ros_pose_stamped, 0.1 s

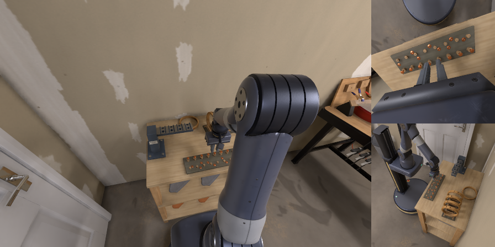R 425 -83 123, 1 0 -100, -1 100 0, 18. Base. Head -10 43. Camera 23 139 711, 72 -12 -68, -17 -99 0
pose: {position: {x: 0.4248, y: -0.0830, z: 0.1227}, orientation: {x: -0.007, y: 1.000, z: -0.001, w: 0.004}}
gripper: {position: 0.0176}
base: {forward: 0.0000, left: 0.0000, turn_left: 0.000}
head: {pan: -0.169, tilt: 0.749}

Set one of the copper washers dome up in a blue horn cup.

pose: {position: {x: 0.4234, y: -0.0710, z: 0.1229}, orientation: {x: -0.060, y: 0.998, z: -0.001, w: 0.004}}
base: {forward: 0.0002, left: 0.0002, turn_left: -0.001}
